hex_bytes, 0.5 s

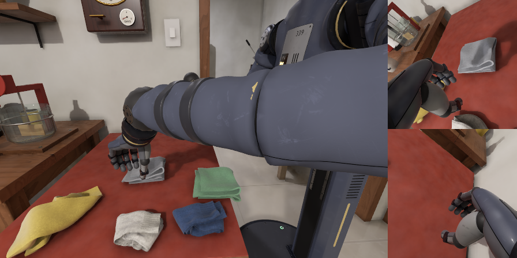R -119 268 818, 0 100 1, -100 0 6, 42, tips 15 18 124, 21 75 125, 4 75 125, -13 76 122, -28 78 110. L -149 253 389, -6 100 7, 66 9 -75, 36, tips 15 -25 124, 21 -73 125, 4 -77 125, -12 -78 122, -27 -79 109. Base. Camera 1161, -1 35 94, 100 3 0

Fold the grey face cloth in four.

86981A7F38008007C78ED8008008008008008008008008008008008008008008008008008008008008008B48008008008008027F1800800800800800800800800800800800800
